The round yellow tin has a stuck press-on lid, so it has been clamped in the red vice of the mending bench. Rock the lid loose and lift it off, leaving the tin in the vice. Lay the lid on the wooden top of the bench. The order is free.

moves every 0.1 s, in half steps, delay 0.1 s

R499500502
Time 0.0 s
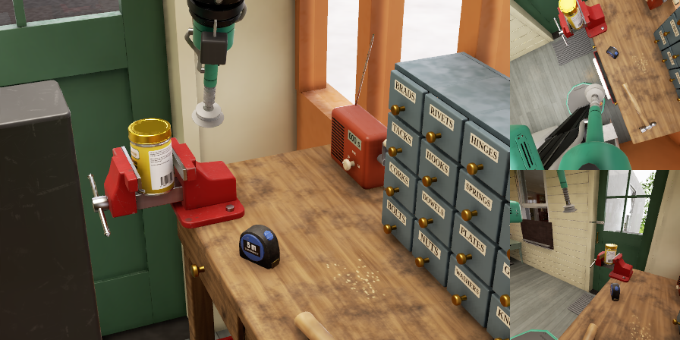C528 R481615509488594531599510508040e427507464

R492502506500498497500
R480506518498496496500
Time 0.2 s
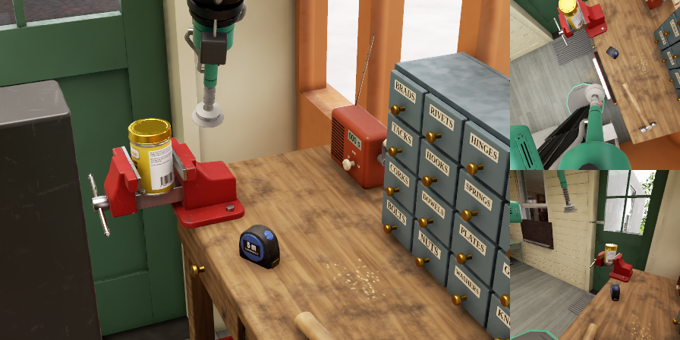C528 R481615509488594531599510508040e427507464

R465512531496492489500
R450520542495488481500
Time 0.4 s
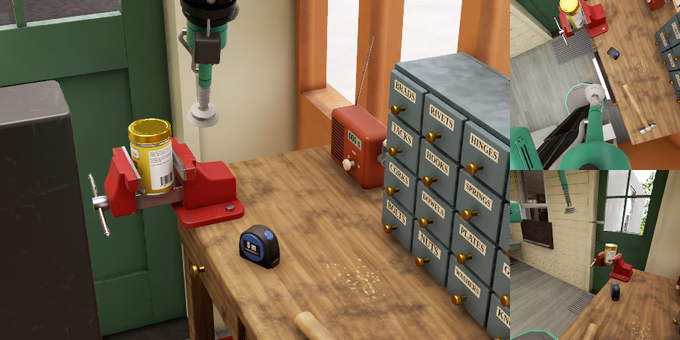C528 R478616511490595530599508510040e426506464

R442526548497486472500
R441530550498488467500
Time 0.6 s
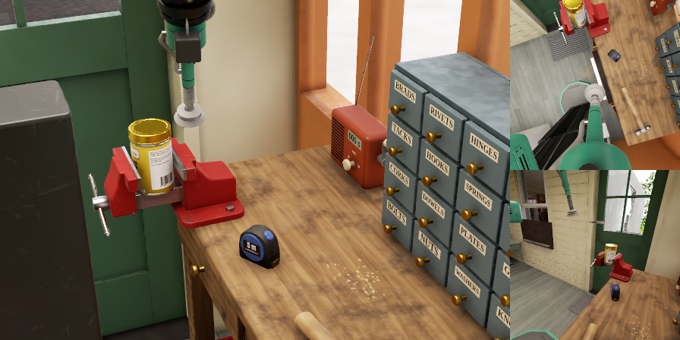C528 R472619516497596527599499515040e422506464

R441532550502488466500
R441536550508486468500
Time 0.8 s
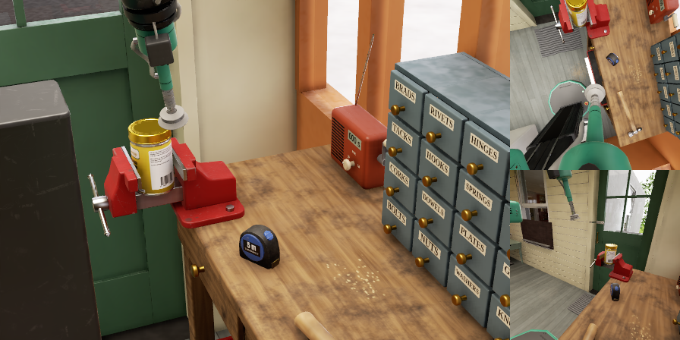C528 R466623522509596526597486519040e417505463

R439540553514484473500e491506505
R436546556524482481500e502512523
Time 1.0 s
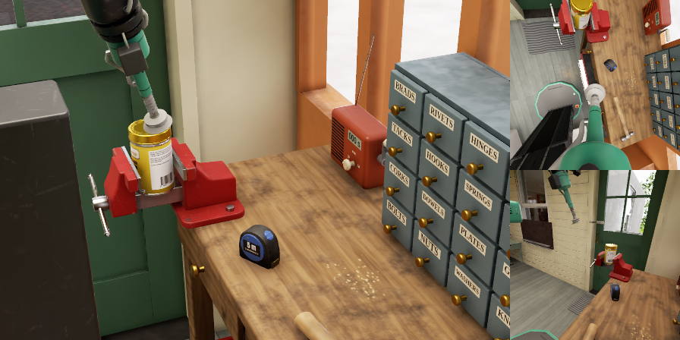C528 R459627527519594530593474524040e414505463

R435550558525480485500e513512547
R439550556520482485500e515518567
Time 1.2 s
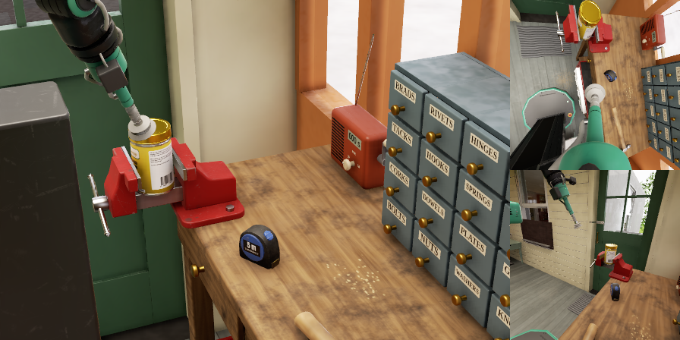C528 R452633533522589540589465529040e415506465

R438554557512482482500
R438558557504482480500
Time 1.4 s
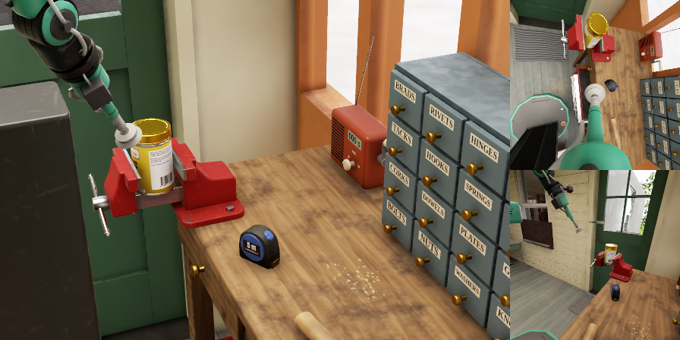C528 R445639539525585547585458532040e417508473

R440562557496484476500
R443566554492486475500
